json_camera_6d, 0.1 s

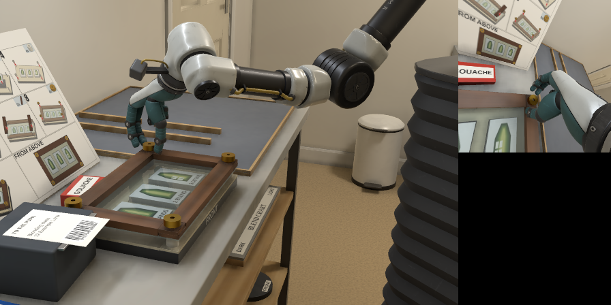R -156 -18 1074, -3 94 35, -73 -26 64, 38, tips 14 20 125, 24 73 125, 6 73 126, -10 40 62, -22 39 56. Base. Camera 434, 3 -94 -35
{"arm": {"position": [-0.156, -0.018, 1.074], "rotation": [-0.686, 0.235, -0.689, -0.727, -0.259, 0.636], "gripper": 0.038, "thumb": [0.014, 0.020, 0.125], "index": [0.024, 0.073, 0.125], "middle": [0.006, 0.073, 0.126], "ring": [-0.010, 0.040, 0.062], "little": [-0.022, 0.039, 0.056]}, "base": [0.000, 0.000, 0.000]}

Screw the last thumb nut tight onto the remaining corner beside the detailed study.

{"arm": {"position": [-0.156, -0.024, 1.072], "rotation": [-0.686, 0.233, -0.690, -0.727, -0.259, 0.636], "gripper": 0.038, "thumb": [0.015, 0.020, 0.124], "index": [0.024, 0.074, 0.125], "middle": [0.006, 0.072, 0.126], "ring": [-0.010, 0.040, 0.064], "little": [-0.022, 0.039, 0.058]}, "base": [0.000, 0.000, 0.000]}
